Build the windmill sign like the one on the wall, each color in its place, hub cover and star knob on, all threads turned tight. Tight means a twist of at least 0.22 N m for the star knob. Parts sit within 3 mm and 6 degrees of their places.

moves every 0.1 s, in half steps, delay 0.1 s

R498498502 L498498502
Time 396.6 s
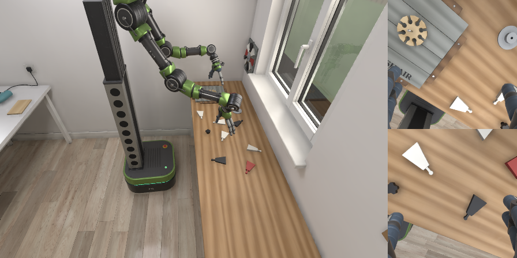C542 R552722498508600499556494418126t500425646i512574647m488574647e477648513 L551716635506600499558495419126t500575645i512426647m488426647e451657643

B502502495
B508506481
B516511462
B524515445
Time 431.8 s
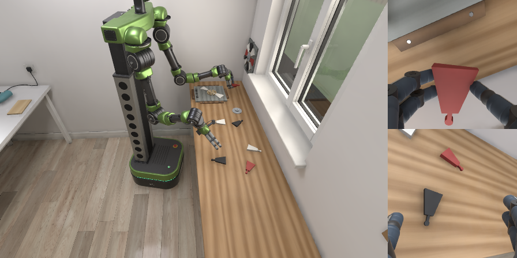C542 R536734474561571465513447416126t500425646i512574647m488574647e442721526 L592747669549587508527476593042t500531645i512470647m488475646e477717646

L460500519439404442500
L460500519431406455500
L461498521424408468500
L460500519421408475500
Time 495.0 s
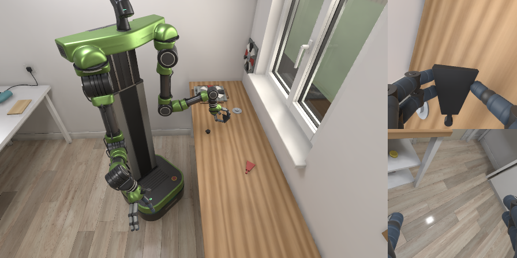C542 R447734358532571437465447423126t500425646i512574647m488574647e396721454 L563749558570572504431568477042t500532645i512470647m488475646e455722550

L474500680586542521500
L468500681585544523500
L461500677584544527500
L451500677581544530500
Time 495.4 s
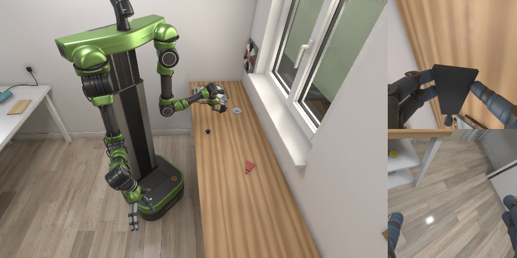C542 R447734359532571437465447423126t500425646i512574647m488574647e396721454 L560749585566573520425562524042t500532645i512470647m488475646e457722549

L439500672575546535500
L428500671564550542500
L419498669545554555500
L413496666529556565500
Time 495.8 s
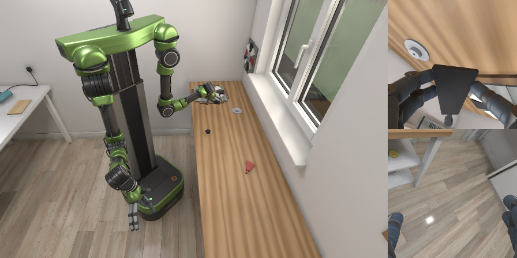C542 R447734359532571437465447423126t500425646i512574647m488574647e396721454 L552749612561573532428532562042t500532645i512470647m488475646e455722546

L413496666513560575500
L414498668499564580500
L420500670489568579500
L428506671482570576500
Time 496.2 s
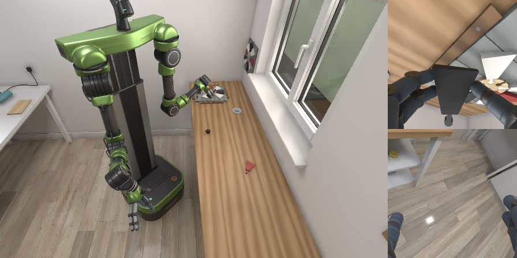C542 R447734358532571437465447423126t500425646i512574647m488574647e396721454 L539750636541588524446502584042t500532645i512470647m488475646e465722551

L439526657478566568500
L451546636477558556500
L466554596483542540500
L479550560488528524500
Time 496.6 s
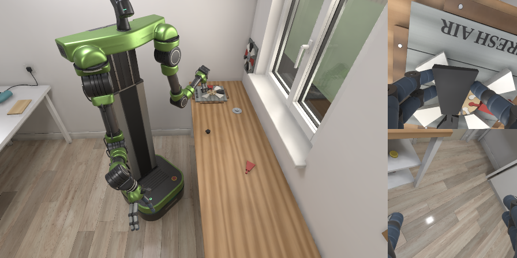C542 R447734359532571437465447423126t500425646i512574647m488574647e396721454 L528753660510599505479497598042t500532645i512470647m488475646e479719571

L489534530
hold
hold
hold
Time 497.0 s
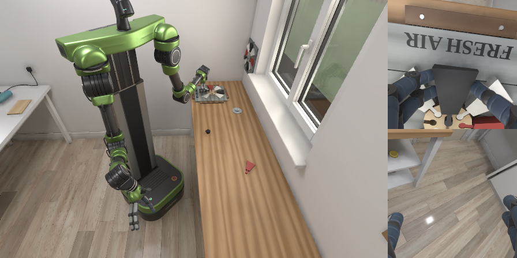C542 R447734359532570437465447423126t500425646i512574647m488574647e396721454 L525760667500600499491501600042t500532645i512470647m488475646e482717579

hold
L498504499
L500506500
L500510500
L499512502
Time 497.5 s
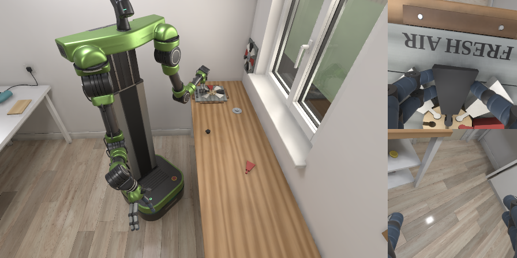C542 R447734359532571437465447423126t500425646i512574647m488574647e396721454 L525761668500600499492501600042t500532645i512470647m488475646e482717578

L499510502
L499510502
L498506499499500502500
L497504497
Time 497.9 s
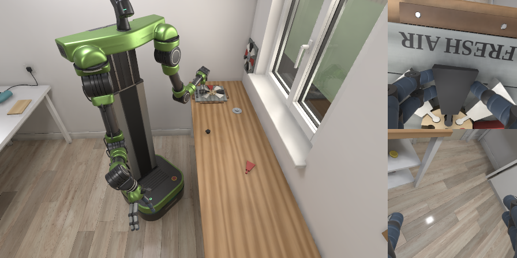C542 R447734359532571437465447423126t500425646i512574647m488574647e396721454 L526763668500600499492501600042t500532645i512470647m488475646e482717578

hold
L496500502
hold
L497502503
